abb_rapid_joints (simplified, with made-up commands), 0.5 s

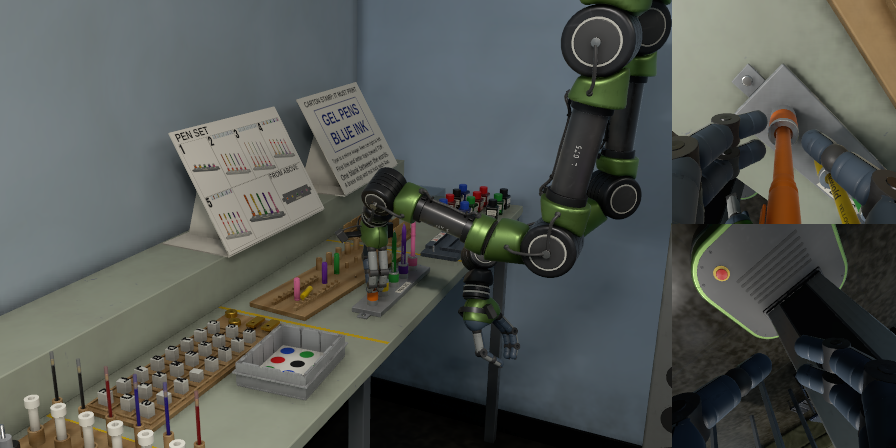R joints -41 -5 81 29 -63 161, 248 43 736, -50 -6 -87, -45 -84 31, 17, tips 0 -18 145, 12 16 147, -12 16 147. L joints 0 2 105 30 -80 131, 517 168 915, 1 0 -100, 63 -77 1, 25, tips 0 21 146, 12 -20 147, -12 -20 146. Torso joints 704. Base. Camera -114 1621 1545, 42 -86 -30, -90 -44 0
T_ROB_R: MoveAbsJ [-41.3,-4.6,80.8,29.0,-63.1,161.1], v10, fine, tool0;
T_ROB_R: g_MoveTo 16.7;
T_ROB_R: Set_thumb [0.0,-17.6,145.2];
T_ROB_R: Set_index [11.5,16.2,146.6];
T_ROB_R: Set_middle [-11.5,16.1,146.6];
T_ROB_L: MoveAbsJ [0.2,2.2,104.8,30.2,-80.0,130.8], v10, fine, tool0;
T_ROB_L: g_MoveTo 24.5;
T_ROB_L: Set_thumb [0.0,21.4,145.8];
T_ROB_L: Set_index [11.5,-20.3,147.1];
T_ROB_L: Set_middle [-11.5,-20.0,146.5];
Set_torso [703.7];
Set_base [0.0,0.0,0.0];

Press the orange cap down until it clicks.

T_ROB_R: MoveAbsJ [-41.3,-4.8,81.3,28.9,-63.3,161.2], v10, fine, tool0;
T_ROB_R: g_MoveTo 16.9;
T_ROB_R: Set_middle [-11.5,16.0,146.1];
T_ROB_L: MoveAbsJ [0.0,3.4,110.1,29.6,-86.1,134.5], v50, fine, tool0;
T_ROB_L: Set_thumb [0.0,21.5,145.8];
T_ROB_L: Set_index [11.5,-20.5,147.1];
T_ROB_L: Set_middle [-11.5,-19.5,146.4];
Set_torso [702.5];
